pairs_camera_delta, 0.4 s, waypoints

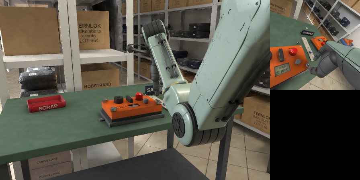R 101 0 881, 0 96 28, 46 -25 85, 16, tips 20 31 148, 20 81 150, 8 52 89, -14 48 80. Base. Camera 367, 0 -96 -28

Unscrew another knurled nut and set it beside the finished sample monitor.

position x=-6 y=+40 z=+17 rotation rx=-0.5 ry=-0.4 rz=-0.3 grip=-1 thumb thumb_x=+0 thumb_y=+1 thumb_z=+0 index index_x=+0 index_y=+0 index_z=-1 middle middle_x=+0 middle_y=+0 middle_z=+0 ring ring_x=+0 ring_y=+0 ring_z=-1
